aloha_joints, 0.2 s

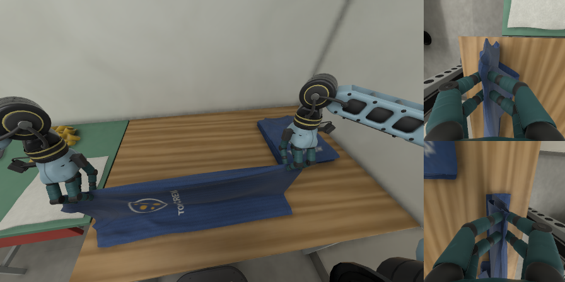R joints 108 72 -100 117 -76 100 44, 381 -297 195, -16 0 -99, -99 -2 16, 2, tips 18 6 128, 19 24 130, -19 22 129, -19 6 126. L joints 113 75 -106 120 -75 99 47, 366 297 195, -16 0 -99, 99 2 -16, 0, tips 18 -4 128, 19 -21 130, -19 -19 129, -19 -2 127. Torso joints 675. Base. Camera 133 -12 577, 69 -10 -71, -14 -99 0
[1.973, 1.301, -1.845, 2.102, -1.309, 1.723, 0.824, 0.00, 0.018, -0.004, 0.128, 0.019, -0.021, 0.130, -0.019, -0.019, 0.129, -0.019, -0.002, 0.127, 1.881, 1.259, -1.752, 2.038, -1.326, 1.742, 0.766, 0.01, 0.018, 0.006, 0.128, 0.019, 0.024, 0.130, -0.019, 0.022, 0.129, -0.019, 0.006, 0.126, 0.675, 0.000, 0.000, 0.000]

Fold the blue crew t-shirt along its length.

[2.006, 1.340, -1.816, 2.153, -1.260, 1.784, 0.853, 0.00, 0.018, -0.020, 0.118, 0.019, 0.009, 0.115, -0.019, 0.008, 0.117, -0.019, -0.024, 0.110, 1.910, 1.292, -1.727, 2.087, -1.281, 1.799, 0.787, 0.00, 0.019, 0.021, 0.117, 0.019, -0.006, 0.116, -0.019, -0.006, 0.117, -0.019, 0.028, 0.109, 0.675, 0.000, 0.000, 0.000]
